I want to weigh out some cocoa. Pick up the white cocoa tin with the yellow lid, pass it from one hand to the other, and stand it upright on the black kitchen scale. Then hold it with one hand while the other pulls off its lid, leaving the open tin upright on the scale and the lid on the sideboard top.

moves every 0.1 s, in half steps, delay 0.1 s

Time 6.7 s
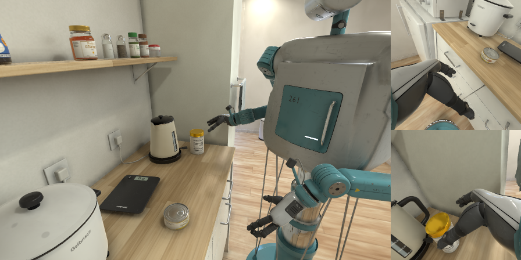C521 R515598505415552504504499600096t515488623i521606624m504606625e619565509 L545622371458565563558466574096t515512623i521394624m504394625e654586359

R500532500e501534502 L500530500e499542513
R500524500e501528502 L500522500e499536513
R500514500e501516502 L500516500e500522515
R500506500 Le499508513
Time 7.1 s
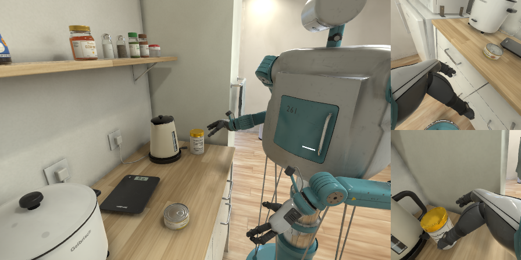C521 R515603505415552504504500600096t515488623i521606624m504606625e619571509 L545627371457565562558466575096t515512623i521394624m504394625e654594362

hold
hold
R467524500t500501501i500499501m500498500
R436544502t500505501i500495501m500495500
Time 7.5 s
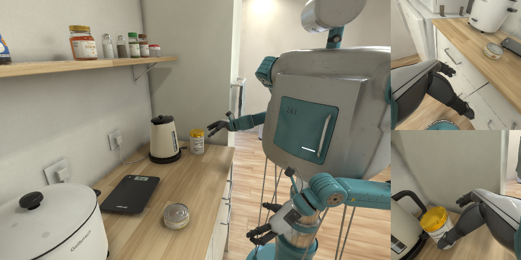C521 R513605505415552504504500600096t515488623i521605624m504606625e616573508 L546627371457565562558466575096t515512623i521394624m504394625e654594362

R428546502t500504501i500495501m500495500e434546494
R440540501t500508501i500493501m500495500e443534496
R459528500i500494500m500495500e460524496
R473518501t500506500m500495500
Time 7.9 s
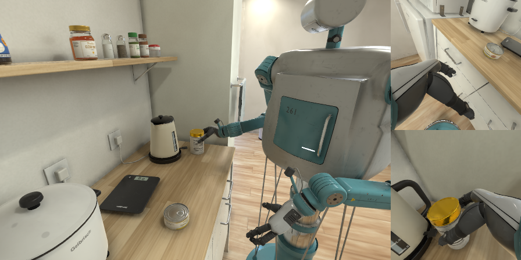C521 R500614505415552504504499600086t515497625i521597626m504599625e604582507 L545627371457565562557466575096t515512623i521394624m504394625e654594362

R485510500t500504500i500496500m500495500
Rt500504500i500495500m500495500
Rt500505500i500495500m500495500
Rt500505500i500496500m500495500
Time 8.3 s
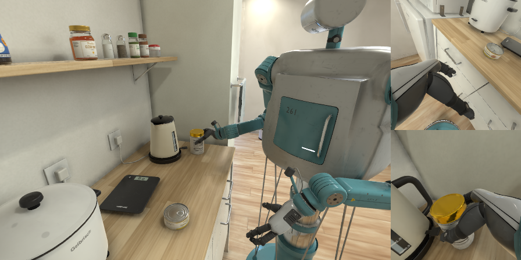C521 R498615506415552504504499600076t515502624i521591625m504593625e603583507 L545627371457565562557466575096t515512623i521394624m504394625e654594362

Rt500505500i500501500m500495500
Rt500506500i500496500m500498500
Rt501521499i500485500m500493499
Rt502535496i499476499m500488499
Rt502539494i499474498m500486499
Rt502540493i499472497m500484498
Rt502540493
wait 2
R502474501498494501500 L485484500501504504500e488502478
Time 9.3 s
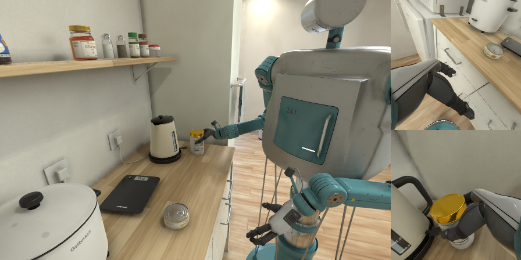C521 R498615505415552504504499600069t515505624i521589625m504591625e603583507 L545627371457565562557466575096t515512623i521394624m504394625e654594362

R502444501498488501500 L469468500502508506500e472504466
R500416492500482500500 L459458500500512508500
R498408478500476500500e503462551 L452454500501514510500
R491438449501468502500e490474540 L450452499503514512500
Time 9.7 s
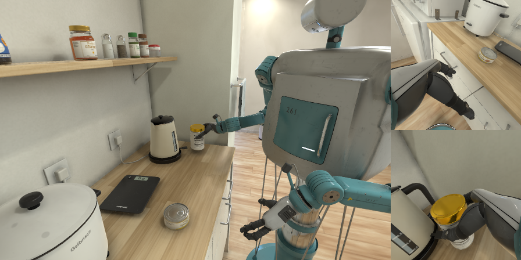C521 R498602504415552495494500600069t514505624i521589625m504591625e604576515 L539620371459563566564469570096t515512623i521394624m504394625e646595356

R483476420501466502500e476496519 L450450497503512512500
R480496402500466500500e468512502 L447452495501512512500e446498460
R483498397500466500500e464518495 L447454493501514510500e442494453
R485498394500466500500e461520494 L447454493503514510500e442492459
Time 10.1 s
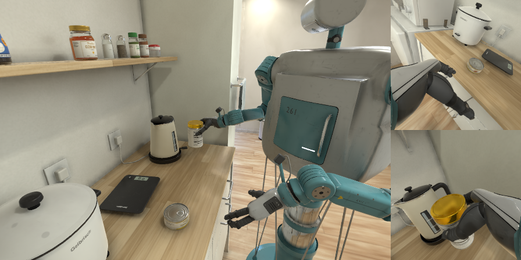C521 R495597486419552474470500595069t514505624i521589625m504591625e598577517 L527610371460559570573474563096t515512623i521394624m504394625e634595347

R487494394498466501500t505540493e456522491 L446454491503514512500
R485488396498466501500e452522490 L444456492503514512500
R485484396500466500500e445522487 L444458490503512510500
R485476396500466500500e438520485 L444456490501512512500
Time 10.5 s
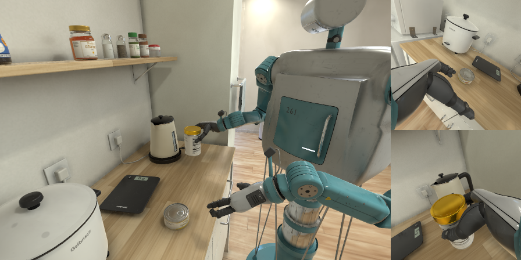C521 R492595462427552455447500585069t515505625i521589625m504591625e587583514 L516600370464554576581478555096t515512623i521394624m504394625e621592341

R484470399500466500500e431518483 L443458488501512512500
R482464401498464501500e427516480 L443460486503512512500
R483460403498464501500e422512477 L443462486503514510500
R485452405500464500500e417508474 L442462484501512510500
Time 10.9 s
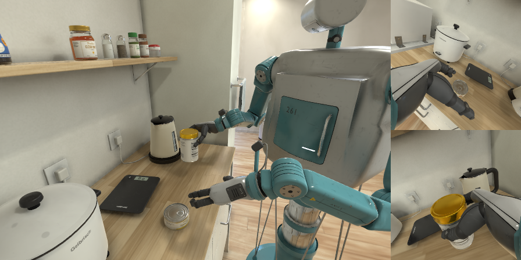C521 R488589440441552438428500569070t515505625i521589625m504591625e572586509 L503591367467550580587484546096t515512623i521394624m504394625e608587336

R484448407500464500500e411502469 L440462485501512510500
R478450409500464500500e408498466 L440464485503512512500e443458472
R470454409500464500500e407492460 L440466483503512512500e445454471
R463456406498464501500e408484456 L443468478501512510500e445452479
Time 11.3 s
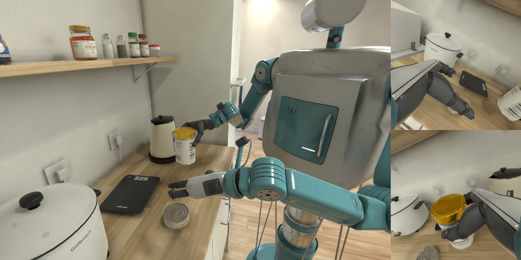C521 R485579419459552425412500548070t515505625i521589625m504591625e552586501 L490583364471547584592491537096t515512623i521394624m504394625e595579331

R459458407498464499500 L444468482501510510500e446448483
R457456408499464498500 L448474483500508508500e450452490
R455456408500464500500 L454476481500508508500
R456458410498466501500 L461480485502508506500
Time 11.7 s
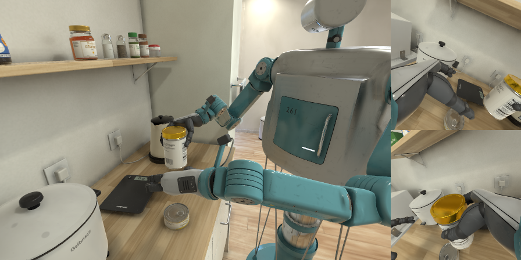C521 R477571399480553417403500523070t515505625i521589625m504591625e533580490 L479577361475544586596497529096t515512623i521394624m504394625e584568329

R458458418498468501500 L468484490502506506500
R465462429498472501500 L482490494
R473470443498478501500 L493496498
R486482469
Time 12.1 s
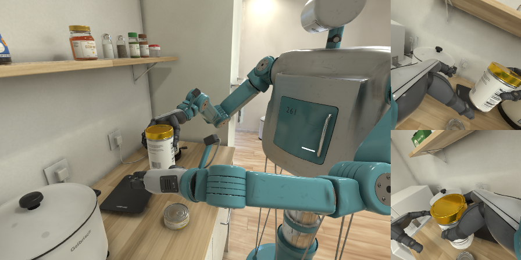C521 R469563382499552415400500501070t515505625i521589625m504591625e522573480 L473574359477543587597500526096t515512623i521394624m504394625e579564331

R495492489
hold
hold
hold
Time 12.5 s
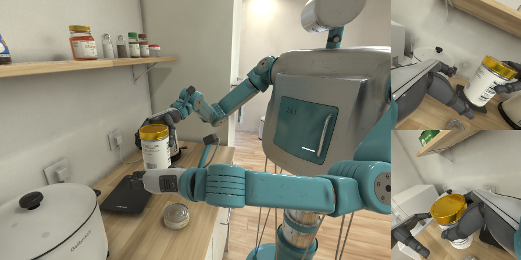C521 R468562379502552415400500498070t515505625i521589625m504591625e521572479 L473574359477543587597500526096t515512623i521394624m504394625e579564331

hold
R501496502 L501498502
Re490504503 Le498510494
Re488508501 Le500516492
Re489512497 Le497518490
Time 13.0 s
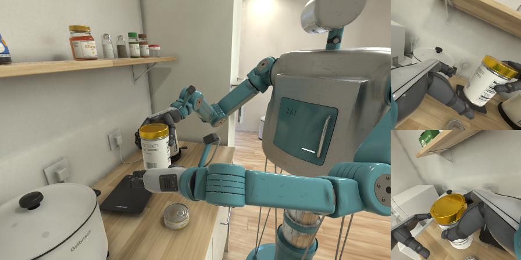C521 R468562379502552415400500498070t515505625i521589625m504591625e520573479 L473574359477543587597500526096t515512623i521394624m504394625e579566330

Re488512495 L500496500e497518490
Re486516493 L502498499e497522490
Re484518494 Le495524489
Re481520492 Le495526487
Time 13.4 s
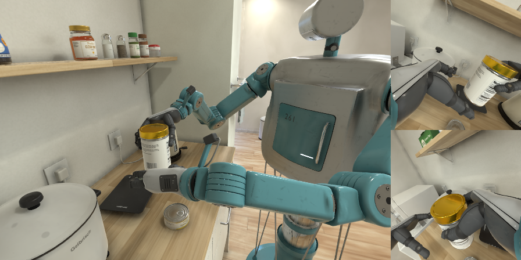C521 R468562379501552414400500498070t515505625i521589625m504591625e517577478 L473573359477543587597500526096t515512623i521394624m504394625e578570328

R500496500500498500500e481522491 L500498500e495528487
Re479522489 Le493530487
Rt502540493m501485499e479524489 Le490530486
Re478524487 Le490530486
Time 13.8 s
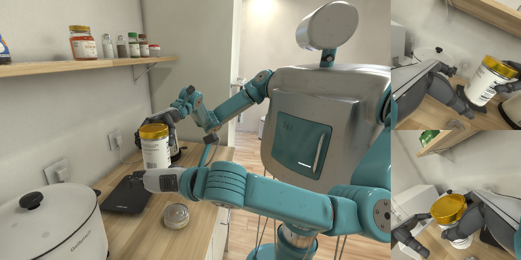C521 R468562379502552415400500498070t515505625i521589625m504591625e513582476 L473573359477543587597500526096t515512623i521394624m504394625e577577325

Re478522487 Le490530486
Re476522488 Le488530487
Re476522486 Le488530487
Re476522486 Le486528487
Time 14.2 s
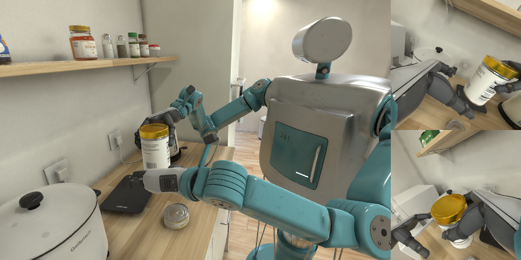C521 R468561379502552415400500498070t514505624i521589625m504591625e508587473 L473573359476543587597500526096t515512623i521394624m504394625e574583322

Re476520486 Le486528487
Rt505540493m501484498e475520484 Le486528487
Re475520484 Le484528488
Re475518484 Le484528488
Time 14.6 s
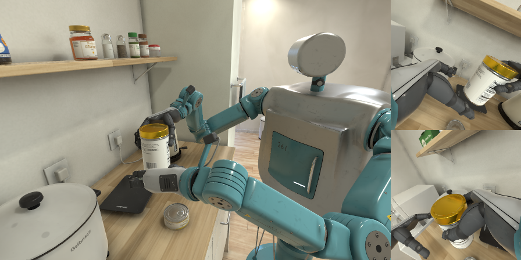C521 R468561379502552415400500498070t514505624i521589625m504591625e503591469 L473573359477543587597500526096t515512623i521394624m504394625e571590319

Re475518484 Le484526488
Re477518481 Le484526488
R500500500e477516481 Le482524488
R500500500e477514483 Le482524488
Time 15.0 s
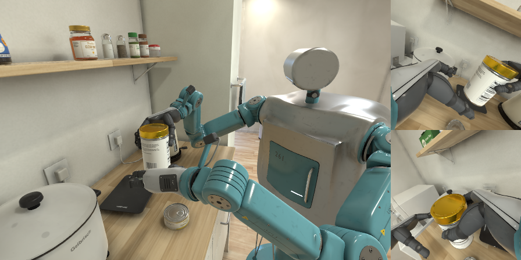C521 R468562379502552415400500498070t514505625i521589625m504591625e498595466 L473573359476543587597500526096t515512623i521394624m504394625e568595317

Re477514483 Le482524488
Re479512485 Le483520490
Re484508488 L500502500e488516493
Re489506490 Le491512496
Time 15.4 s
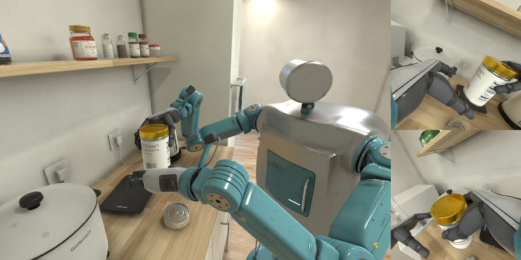C521 R468561379502552415400500498070t514505625i521589625m504591625e493597462 L473573359476543587597500526096t515512623i521394624m504394625e564599315

Re492506494 Le493510496
R500502500
Rt506540493
hold
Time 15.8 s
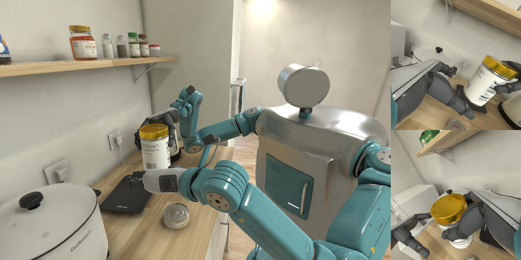C521 R468562379502552414400500498070t515505625i521589625m504591625e492598461 L473573359477543587597500526096t515512623i521394624m504394625e563600314

hold
hold
hold
hold
L493500537t500498501i500502501m500503500e489496505
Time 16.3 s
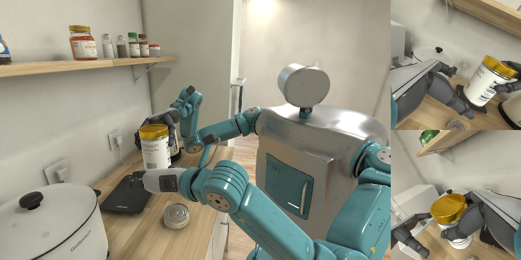C521 R468562379502552415400500498070t517505625i521589625m504591625e492598462 L473573359477543587597500526096t515512623i521394624m504394625e563601314

Rt502540493 L484498572t500496501i500505501m500505500e483480505
L480496580t500496501m500505500e481472507
R501496502 L484496566t500494501i500506500m500505500e481480515
L490500548t500494500i500505500m500505500
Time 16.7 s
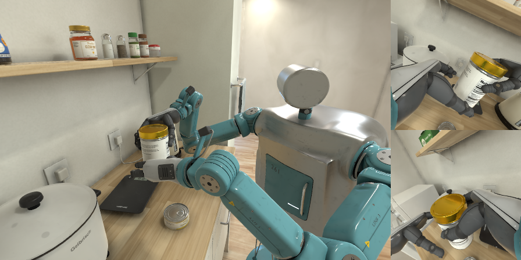C521 R468562379502552415400500498070t516505625i521589625m504591625e492598461 L470573372477543587597500526094t515508624i521400625m504399625e559596316

L492502533t500495500i500505500m500505500
L496500516t500496500i500505500m500505500
L499500504t500495500i500505500m500505500
L500500500t500495500i500505500m500505500
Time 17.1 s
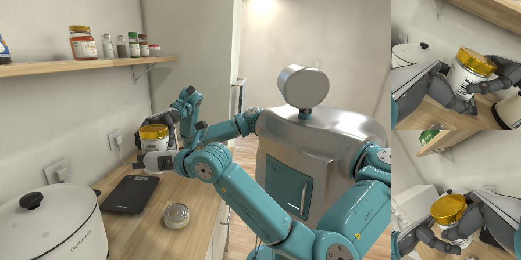C521 R468562379502552415400500498070t516505625i521589625m504591625e492599461 L468573378477543587597500526081t516501624i521406625m504405625e558596319

Lt500495500i500501500m500505500
Lt500495500i500499500m500501500
Lt499500500i500501500
Lt500487500i500511501m500505500
Lt501472498i499521500m500511499
Lt503461494i499528498m500515499
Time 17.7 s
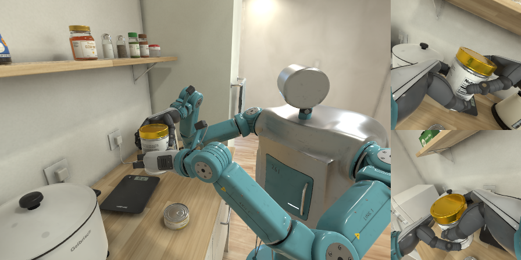C521 R468562379502552415400500498069t516505625i521589625m504591625e492598461 L468573378477543587597500526070t515494625i521410626m504409625e558596319

hold
Lt503461493i500528497m500515498
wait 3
Rt501521499i499486500m500492500 L500498500
R500498500t499500500i500499500m500499500
Rt500499500i500501500m500501500
Rt500499500i500502500m500502500
Rt501500500i500502500m500502500
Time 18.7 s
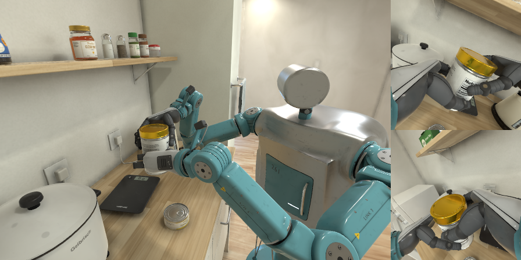C521 R468561379502552414400500498075t515502624i521591625m504592625e492598461 L468573378477543587597500526070t515495625i521410625m504409625e558596319

R502496506t501499500i500503500m500503500
R499484527t501491500i500508500m500508500 L502496499
R497470552t500487499i500512499m500513500
R495456567504504499500t500488499i500510499
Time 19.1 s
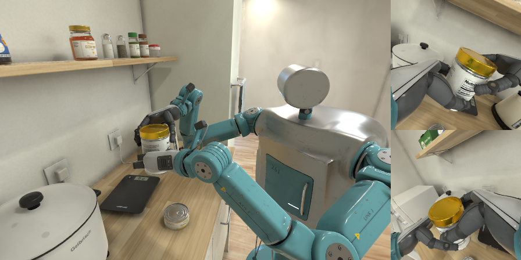C521 R467558385502552414400500498091t516494624i521600625m504601626e491597464 L468573378477543587597500526070t515495625i521410625m504409625e558596319

R492450564509508496500i500506499 L499502502
R488458524515516494500t500498499e485428504 L490522509500496500500
R483474482521522492500e486416487 L480546518500490500500
R480484462523526492500e492416469 L468568529500486500500
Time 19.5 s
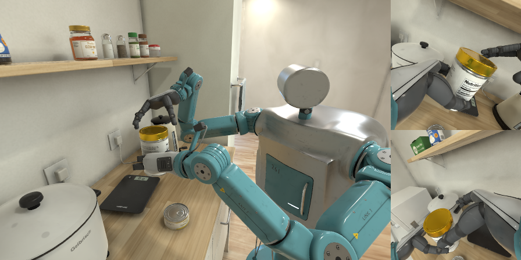C521 R465550391495560420400504509096t516488623i521606624m504606626e488582465 L466578380474543586596500529070t515495625i521411625m504409625e558599320

R479490460523526492500e498420461 L459578542500482500500
R476502473523526494500e501432473 L449580551500480500500
R472514487525526493500e504444482 L444574554500482500500
R465528501523526492500e505454495 L437566558498482501500t505460493e474498558
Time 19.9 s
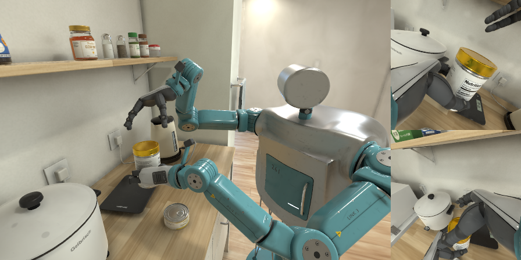C521 R459551386485574434405507529096t516488623i521606624m504606626e488568459 L455595390463543582591499541070t514495625i521411625m504409625e555606331

R464538512523526492500e504462507 L434556563498482501500e467470556
R461550525523526492500e505468519 L431552561500484500500e465458565
R457560534523526492500e505470526 L435552558500486500500e466456577
R455570543523524492500e503476528 L453556541499490502500e478468566
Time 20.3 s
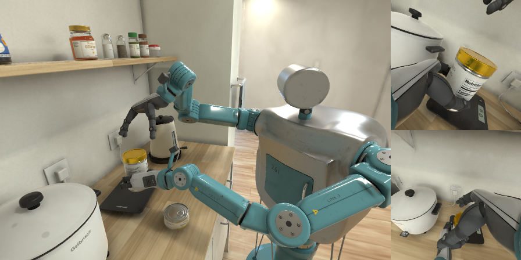C521 R450562391479585452413506548096t516488623i521606624m504606626e489560462 L441607403454543578586499551070t515495625i521411625m504410625e548598346

R453574550523524492500e503480528 L471560524499492502500e488484549
R455572549521522492500e502490522 L486554508e495494530
R459570548519520493500e499508511 L494542502e498500515
R466560542517518495500e497516505 L499522498
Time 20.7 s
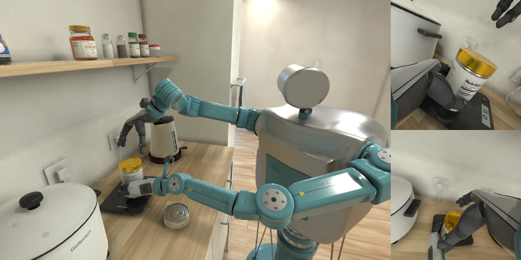C521 R440578402478592469422502563096t516488623i521606624m504606626e490558467 L437619406451543576584501554070t515495625i521411625m504410625e547596353

R473548532514514496500
R486524518
R496508507502502499500 L500498500
hold
